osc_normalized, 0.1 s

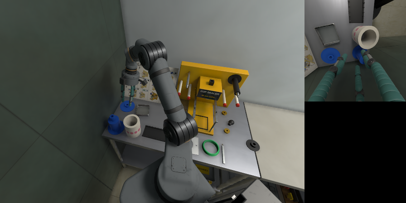R 580 -34 214, -10 26 -96, -99 7 13, 52. Base. Head -31 48. Camera 7 129 857, 57 -34 -75, -51 -86 0

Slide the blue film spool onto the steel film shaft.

[0.002, 0.088, -0.018, -0.041, -0.053, 0.227, 0.18, 0.000, 0.000, 0.000, 0.000, 0.000]
